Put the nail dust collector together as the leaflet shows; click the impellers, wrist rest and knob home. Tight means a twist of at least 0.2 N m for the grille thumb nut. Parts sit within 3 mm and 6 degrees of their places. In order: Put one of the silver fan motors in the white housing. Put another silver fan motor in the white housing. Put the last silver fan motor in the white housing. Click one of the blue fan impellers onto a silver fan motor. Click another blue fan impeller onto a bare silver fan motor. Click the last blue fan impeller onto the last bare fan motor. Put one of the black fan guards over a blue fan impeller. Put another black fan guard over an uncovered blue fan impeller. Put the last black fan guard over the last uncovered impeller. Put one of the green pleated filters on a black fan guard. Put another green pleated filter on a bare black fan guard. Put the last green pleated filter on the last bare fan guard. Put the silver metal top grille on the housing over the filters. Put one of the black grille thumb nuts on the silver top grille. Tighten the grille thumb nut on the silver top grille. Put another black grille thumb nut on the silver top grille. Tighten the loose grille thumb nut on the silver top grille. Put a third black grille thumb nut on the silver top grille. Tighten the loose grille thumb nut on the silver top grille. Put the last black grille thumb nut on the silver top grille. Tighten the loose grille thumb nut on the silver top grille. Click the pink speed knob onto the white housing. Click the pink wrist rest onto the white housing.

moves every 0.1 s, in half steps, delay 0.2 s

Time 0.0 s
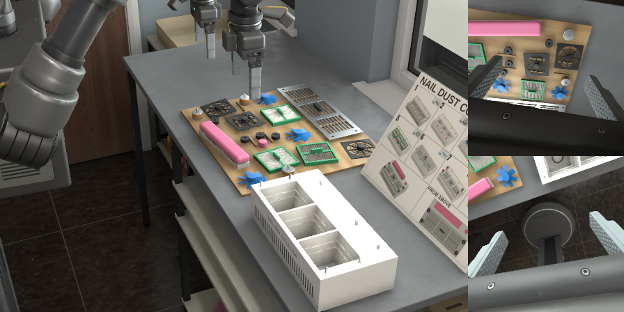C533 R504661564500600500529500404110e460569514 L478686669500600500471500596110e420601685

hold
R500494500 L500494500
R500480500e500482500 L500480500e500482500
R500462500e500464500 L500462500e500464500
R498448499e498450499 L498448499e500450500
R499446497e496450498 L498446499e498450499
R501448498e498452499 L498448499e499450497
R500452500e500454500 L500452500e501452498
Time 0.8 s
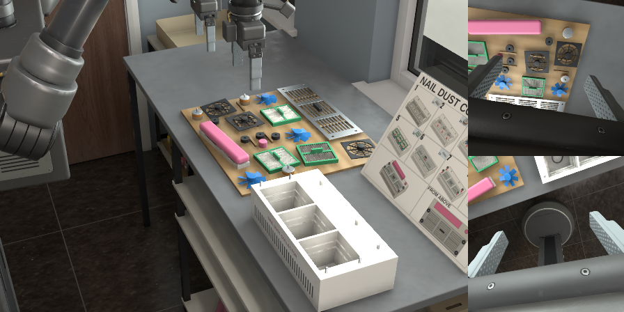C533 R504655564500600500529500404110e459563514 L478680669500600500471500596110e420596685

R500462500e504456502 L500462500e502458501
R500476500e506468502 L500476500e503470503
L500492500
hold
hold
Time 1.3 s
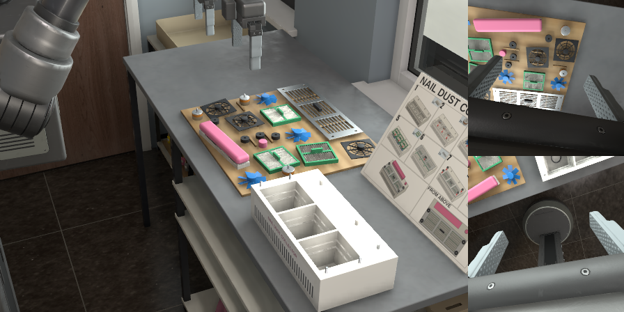C533 R504644564500600500529500404110e459553514 L478669669500600500471500596110e420585685

hold
hold
B500500498
B503500491
B507500478
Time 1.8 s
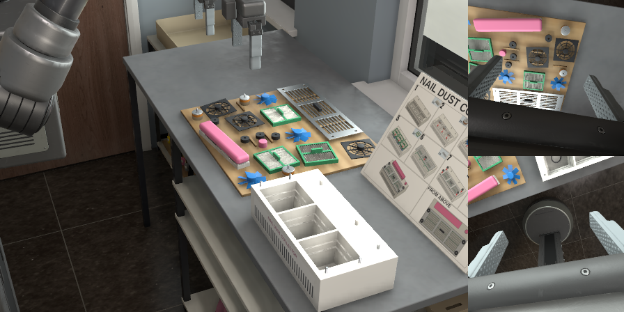C533 R504644564500600500529500404110e460552514 L478669669500600500471500596110e420585685

L503500497 B512500464
R506504496 B516499451
R505502493 L507500494 B519499439
B522499430
B524498425
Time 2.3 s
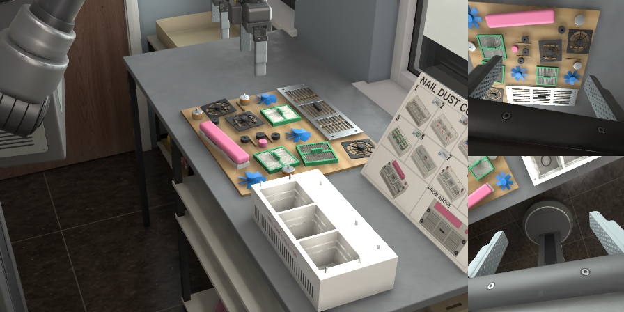C533 R508644556500600500522500403110e460552508 L489669662500600500478500597110e436585681

R499500497 L499498497 B525498422
L501500498 B526498420
B525498422
B524498427
B521499434
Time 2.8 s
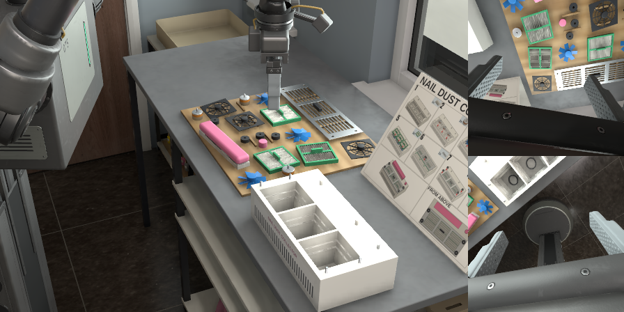C533 R517644519500600500494500400110e458552488 L529669626500600500506500600110e481585662

B518499444
B514499455
L496498505 B511499467
R498498504 L496498505 B506500483
hold
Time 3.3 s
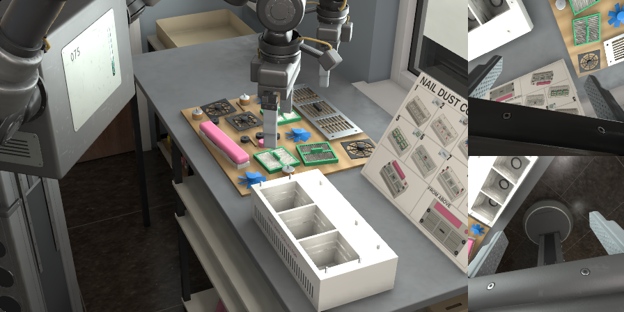C533 R517644491500600500473500404110e452552473 L551669594500600500527500596110e513585637

R500498506 L497498507
hold
hold
hold
hold
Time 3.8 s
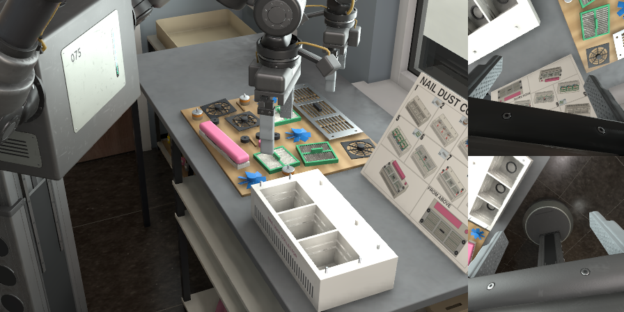C533 R516644486500600500469500405110e451552471 L555669587500600500531500595110e517585634

hold
hold
hold
hold
hold
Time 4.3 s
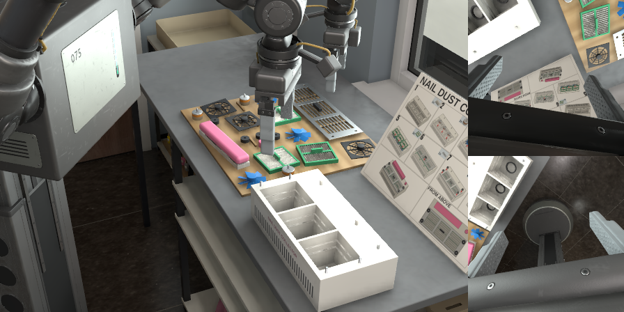C533 R517644486500600500469500405110e451552471 L555669587500600500531500595110e517585634

L498514516500500500460
L493530538500500500460
L489552569500500500460
L489566586500500500460
L484574597500500500460
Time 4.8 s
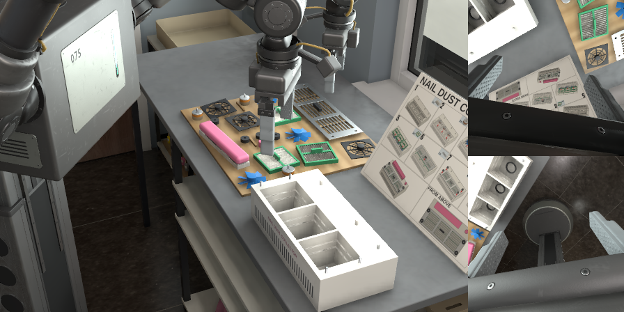C533 R516644486500600500469500405110e451552471 L554672590500600500531500595105e516586637

L479574599500500500465
L475568600
L470566605
L466558605
L461554607
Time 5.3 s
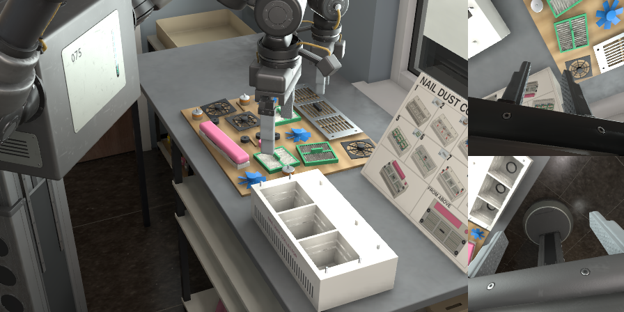C533 R517644486500600500469500405110e451552471 L550688613500600500531500595041e512598656

L455548605
L453546606e429564585
L449542604e422568580
L447540608e416568574
L446538606e413568566
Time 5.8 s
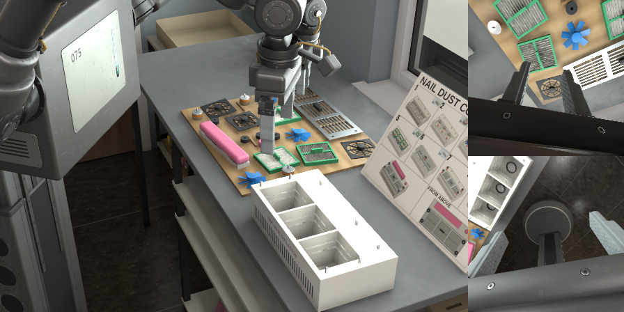C533 R517644486500600500469500405110e451552471 L541702639500600500531500595041e498612677

L444540605e412570557
L442540606
L444538605
L443538604e413544534
L443538604502498501500e420518526
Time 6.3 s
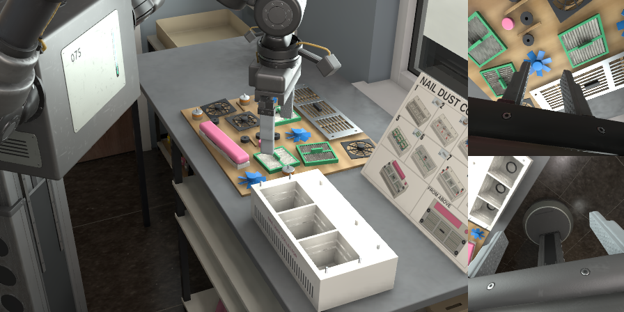C533 R516644486500600500469500405110e451552471 L529711662500600500531500595041e477629693

L443540604e429496521
L443544604e437486517
L447546599e450486512
L449550594
L461550570
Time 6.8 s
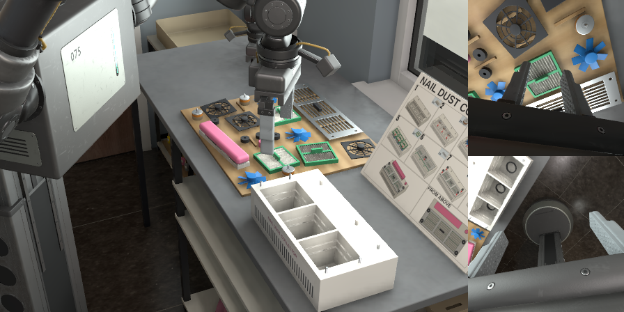C533 R516644486500600500469500405110e452552471 L514722690499600500530500595041e458634699

L473546545
L488526519
hold
hold
hold
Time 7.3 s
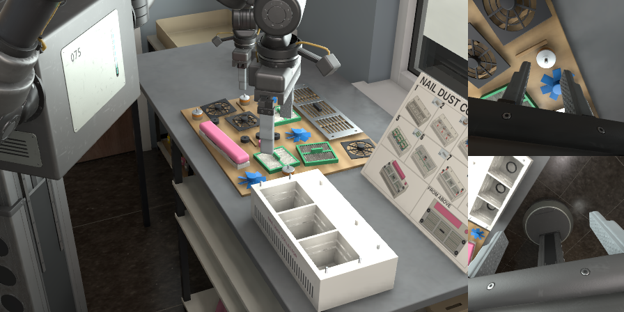C533 R516644486500600500469500405110e451552471 L505732705499600500530500595041e453633700

L500500500
L500512500
L498530499
L496546498
L498552499
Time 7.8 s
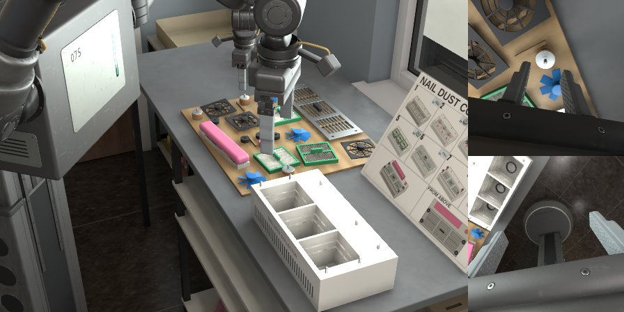C533 R516644486500600500469500405110e451552471 L505732705500600500530500595041e453633700

L500546500
L500530500
L500516500
hold
hold
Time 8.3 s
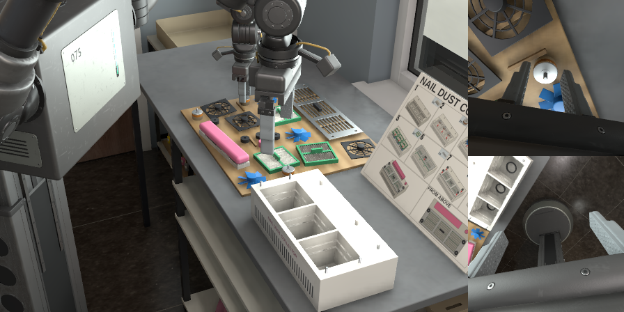C533 R517644486500600500469500405110e451552471 L505744706499600500530500595041e459634698

hold
L500500500500500500460
hold
hold
hold
hold
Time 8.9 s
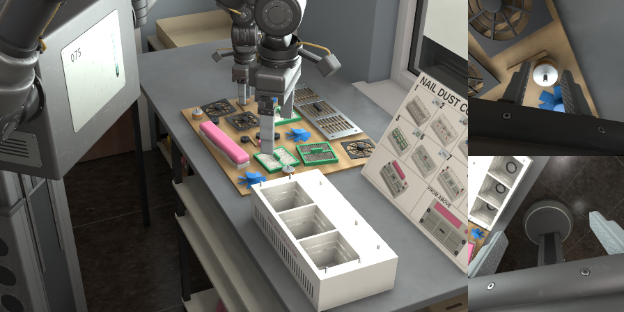C533 R516644486500600500469500405110e451552471 L505744705500600500530500595039e460634698

hold
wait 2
L498476499
L500452496
L503428486501502498500
L508420471500508500500
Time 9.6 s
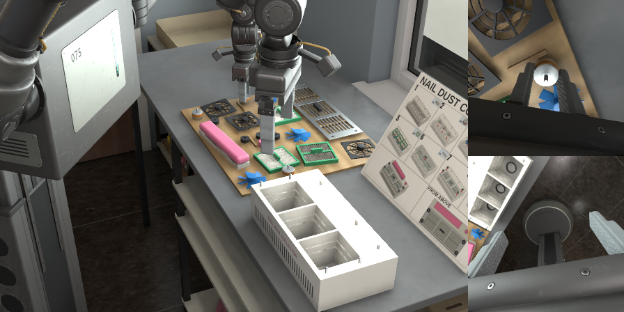C533 R517644486500600500469500405110e451552471 L505742705500600500530500595030e459633698

L516430440500516500500
L526448409499524502500
L530466389499528502500
L531476381499530502500
L530482378500530500500
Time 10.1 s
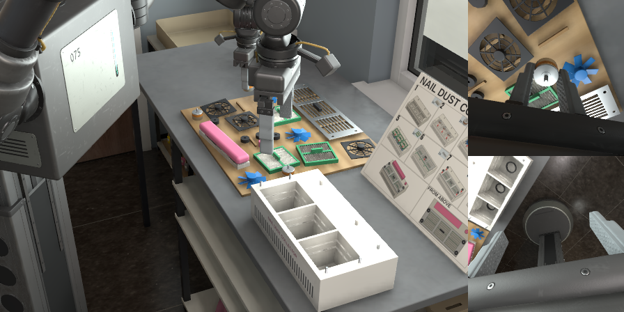C533 R516644486500600500469500405110e451552471 L508726692500600501541499591030e453631700

L528486378498530499500
L526486377498532499500
L526488379499532502500
L526488379500530500500
L525490376500530500500
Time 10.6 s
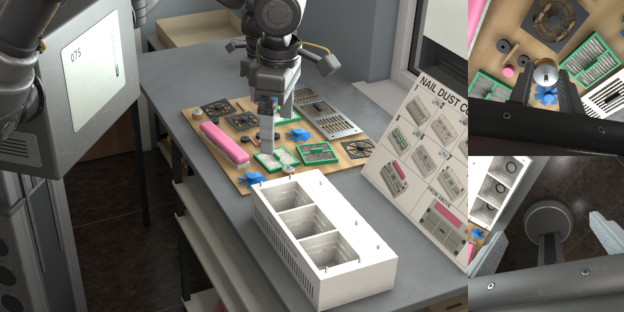C533 R516644486500600500469500405110e451552471 L515722663500600500563499577030e468631696

L522490377498530499500e599498447
L520490376499532502500e603496438
L518490376499532502500e605486428
L516490375500532500500e606478416
Re501498498 L517488378498530499500e601466405
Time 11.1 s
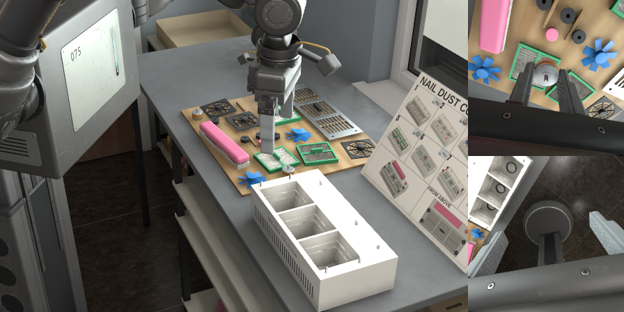C533 R516644486500600500469500405110e452552471 L521720633500600500581500558030e491632684

L516488377500530500500e595472400
L513492378500530500500e586474388
L512490375500532500500e579474379
L512492375500532500500e570472375
L509492376497530501500
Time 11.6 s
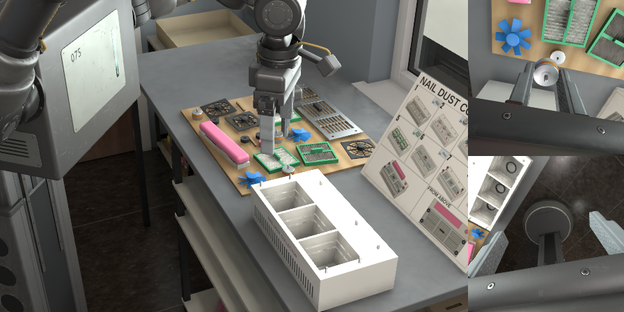C533 R516644486500600500469500405110e452552471 L524718603500600501594499535030e515626661

L507496376498530499500
L507498376498530499500
L507504376500532500500
L504508383500528500500e522506382
L502514404500524500500e514508402
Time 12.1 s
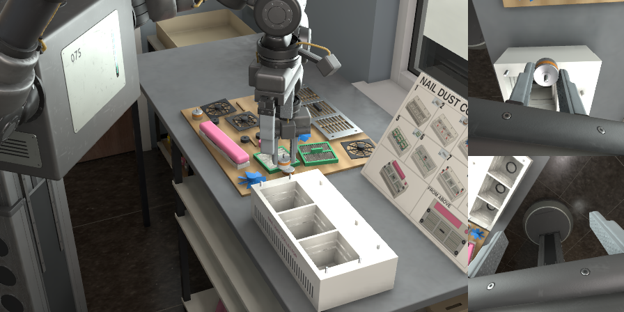C533 R516644486500600500469500405110e451552471 L527717573500600500599500510030e529623630

L502514432498516499500e506504431
L501510466498510499500e502506464
hold
L499500502
L499500502
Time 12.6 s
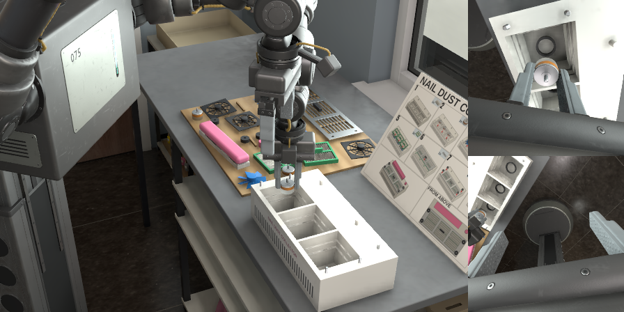C533 R516644486500600500469500405110e452552471 L527720555500600500600500494030e532624609

hold
hold
hold
L500512500
L501530503
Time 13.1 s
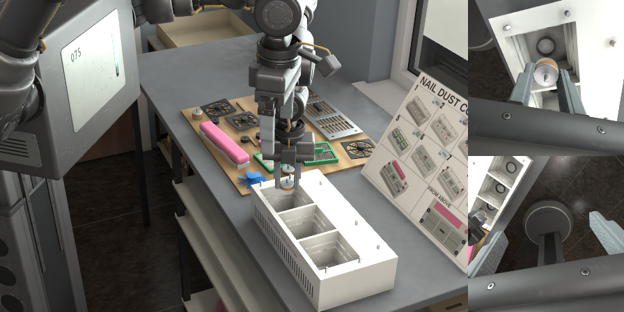C533 R516644486500600500469500405110e452552471 L527720555500600500600500494030e532624609

L499554502
L500570500
L500578500
L500574500
L498556499
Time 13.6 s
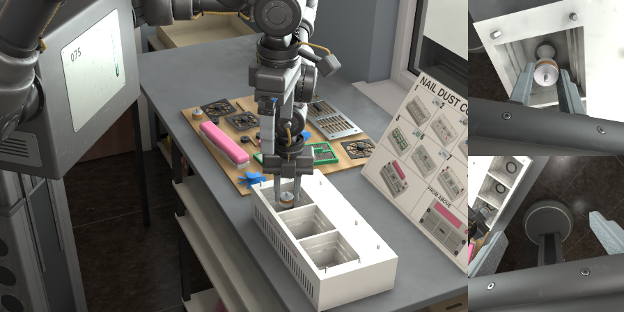C533 R516644486500600500469500405110e452552471 L527731555500600500600500494030e533631608

L500538500
L500522500e499510491
L500514500
hold
hold
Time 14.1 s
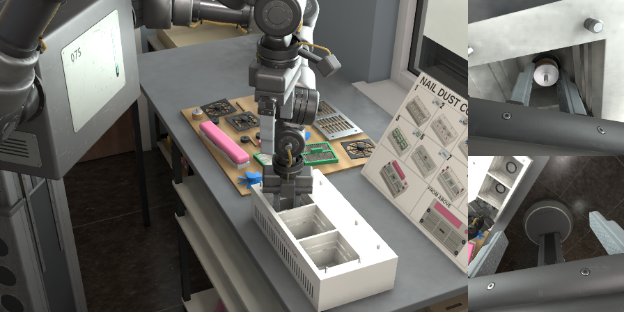C533 R516644486500600500469500405110e452552471 L527742555500600500600500494030e532641607

L500500500
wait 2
L500504500
L500508500
L500510500
hold
L500502500
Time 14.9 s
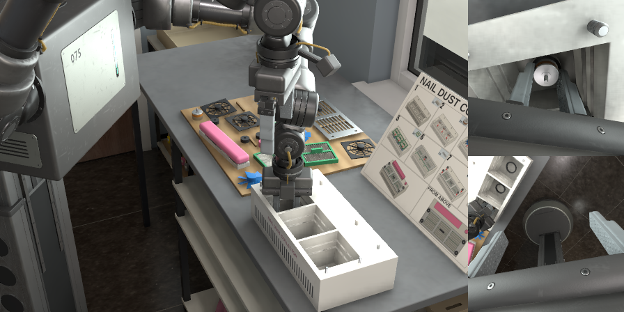C533 R516644486500600500469500405110e451553471 L527744555500600500600500494030e532641606

hold
hold
L500502500500500500511
hold
hold
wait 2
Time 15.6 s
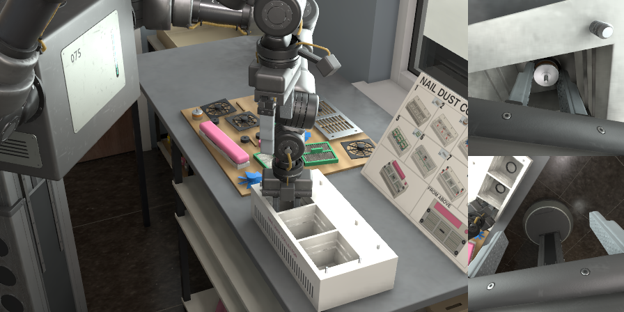C533 R516644486500600500469500405110e451553471 L527744555500600500600500494039e532642606

hold
L500478500
L500452500
L501420498
L499402502
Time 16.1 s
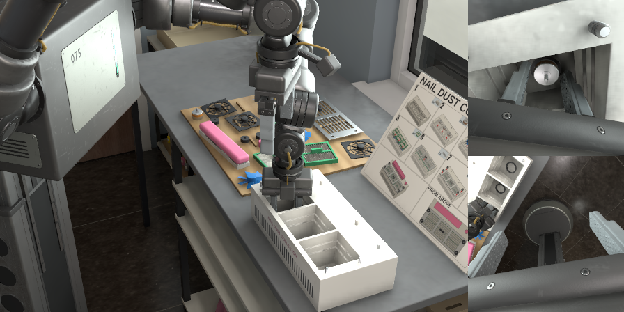C533 R517644486500600500469500405110e451553471 L527742555500600500600500494041e532641606

L502406520
L506424543e497438550
L511454578
L514474603
L511490621
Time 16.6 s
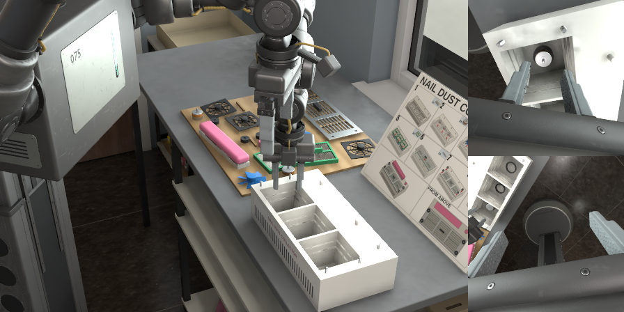C533 R516644486500600500469500405110e451553471 L528722560501600500600499494041e532627613

L506496623
L500502621e461496612
L496506621
L490508619
L484510619
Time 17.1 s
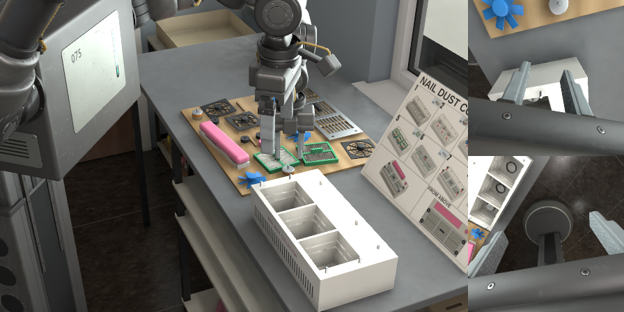C533 R517644486500600500469500405110e451553471 L530720586500600500600500494041e526624640

L479512621
L471512618
L463512617e416508595
L458510613
L451512610
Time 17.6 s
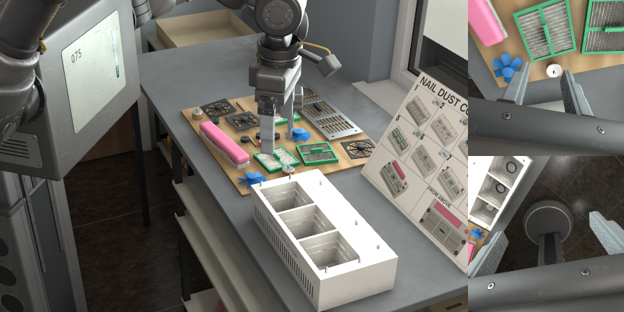C533 R517644486500600500469500405110e451553471 L525723618500600499600500494041e510627667

L446512607
L438512604
L433512600
L427514594
L422512591
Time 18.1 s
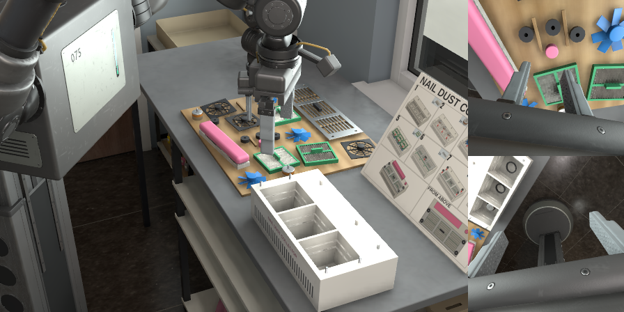C533 R516644486500600500469500405110e451552471 L512726645500600499600500494041e485630689

L417512587e370508538
L414512584
L409512582
L406512576
L404512571e368500500
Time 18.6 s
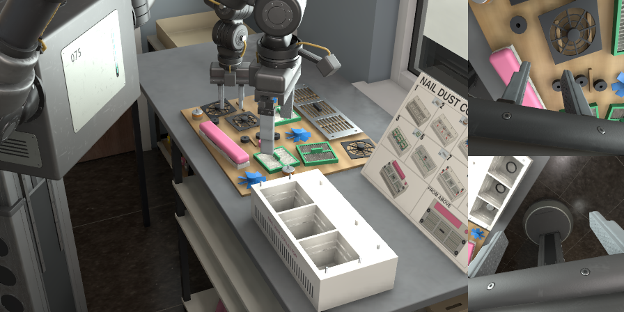C533 R516644486500600500469500405110e451552471 L493729666500600500600500494041e453634700

L406512566
L421512550
L443510535
L470506516
hold
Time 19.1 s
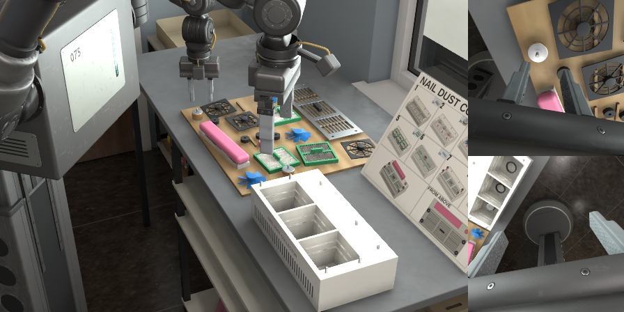C533 R516644486500600500469500405110e452552471 L472732682500600500600500494041e423633700

hold
hold
L500500500
L500510500
L502528501
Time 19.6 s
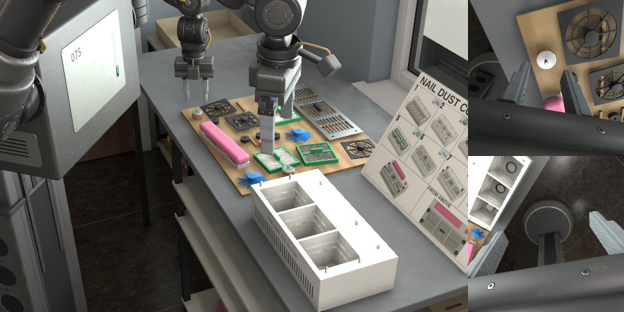C533 R517644486500600500469500405110e452552471 L469732683500600500600500494041e419633699

L502546501e513526501
L502554501e515532500
L500548500e513530499
L500532500
L500516500
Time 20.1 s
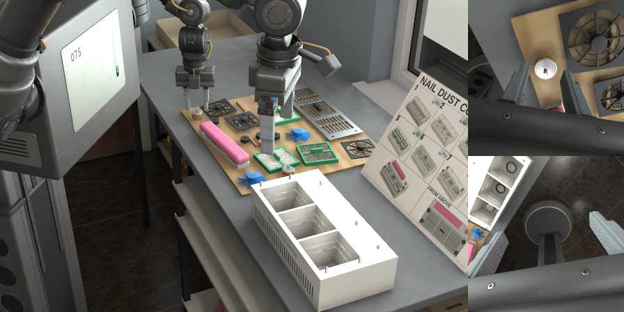C533 R516644486500600500469500405110e452552471 L469741683500600500600500494041e421637699

hold
hold
hold
L500500500500500500460
hold
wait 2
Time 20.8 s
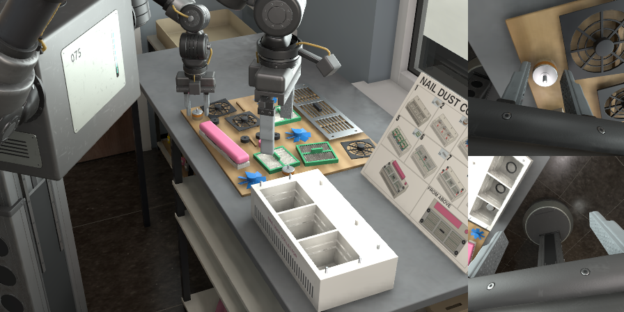C533 R516644486500600500469500405110e451553471 L470744683500600500600500494041e422639699

hold
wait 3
L498476499
L501452498
L509430493
L525422486e509468504
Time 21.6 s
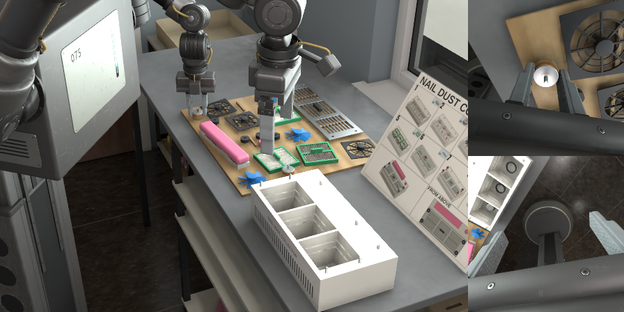C533 R516644486500600500469500405110e451553471 L470744683500600500600500494030e422638699

L554430472e546478508
L582448458e592480512
L600468441e627482511
L601478431e636492501
L596482424e630504493
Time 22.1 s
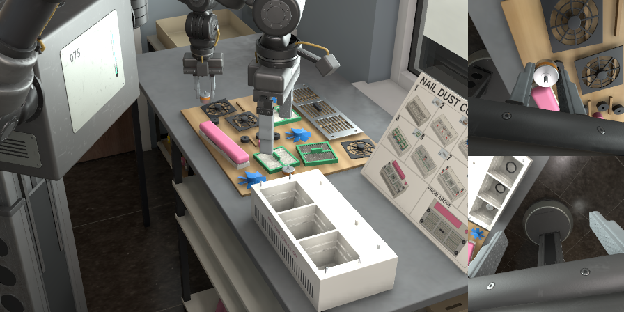C533 R516644486500600500469500405110e451552471 L478727679501600500600499494030e429631700

L591482418e630510484
L581486412
L578486404
L570488397
L563490394
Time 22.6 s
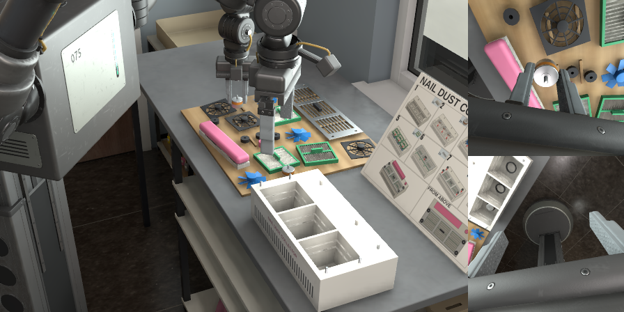C533 R516644486500600500469500405110e451553471 L499723662500600500600500494030e460631698

L553490390e622498439
L548490388e619494430
L540490385e617486420
L535490382e612480412
Re503498499 L529490380e605468400
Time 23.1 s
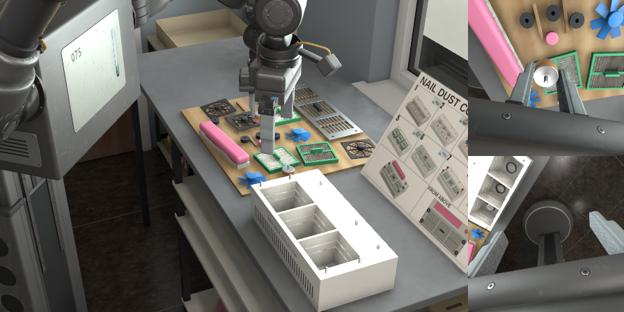C533 R517644486500600500469500405110e452552471 L516720634500600500600500494030e491632685

L525490381e596466390
L521490379e586476388
L520490381e574484388
L517492379
L517494379
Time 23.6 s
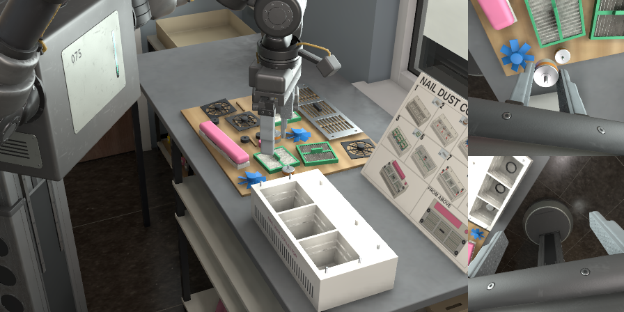C533 R517644486500600500469500405110e451553471 L523719608500600500600500494030e516626660

L515494379
L515496379e539486378
L515500379e530476368
L519500378e523480375
L521502379e513498378
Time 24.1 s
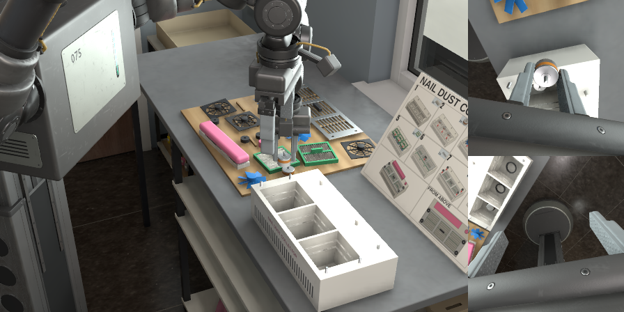C533 R517644486500600500469500405110e451553471 L527717576500600500600500494030e529624631

L522504382e506508384
L525510385e499512385
L528508388
L524508408
L520506435
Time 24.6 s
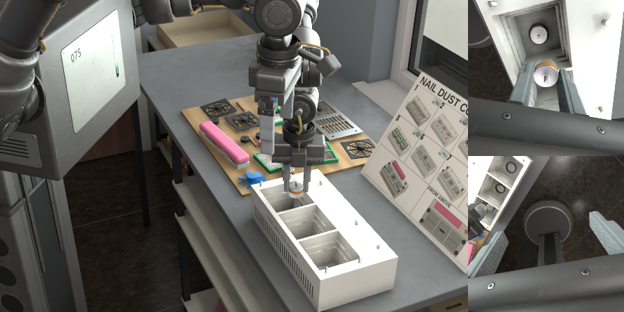C533 R516644486500600500469500405110e451552471 L532718549500600500600500494030e532623601

L512504466
hold
hold
hold
hold
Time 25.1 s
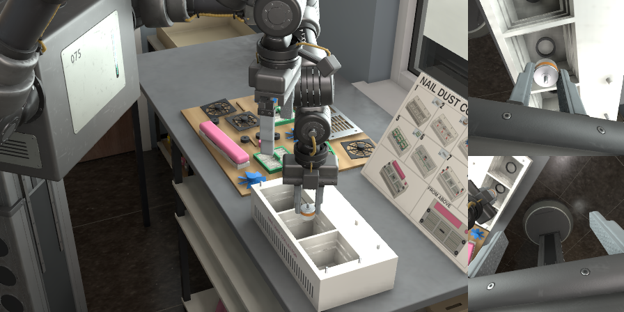C533 R516644486500600500469500405110e451553471 L537720532500600500600500494030e531625587

hold
L500514500
L499530502
L499554502
L500568500
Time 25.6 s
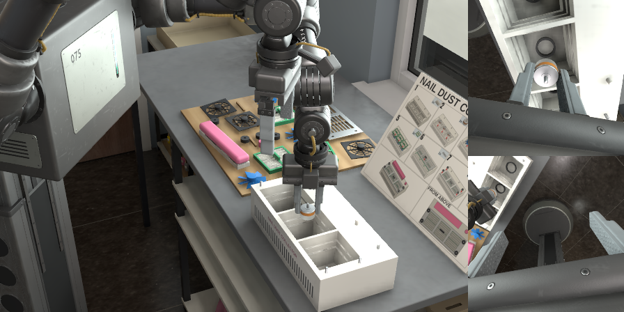C533 R516644486500600500469500405110e451553471 L537720532500600500600500494030e531625587

L500576500
L500574500
L499558502e496538490
L499540502e496520488
L500524500e497512490
